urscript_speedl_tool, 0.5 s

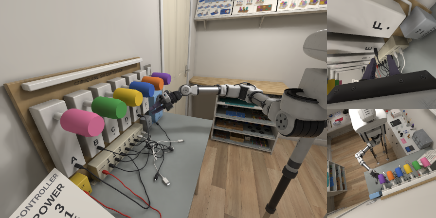R -73 377 768, -86 45 -25, 30 82 48, 31. Base. Camera 1391, -1 43 90, 100 2 0

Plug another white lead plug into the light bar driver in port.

speedl(in_tool([-0.065, 0.056, -0.074, -0.74, 0.54, 0.15]), a=5)
rq_move(183)
set_base([0.000, 0.000, 0.000])
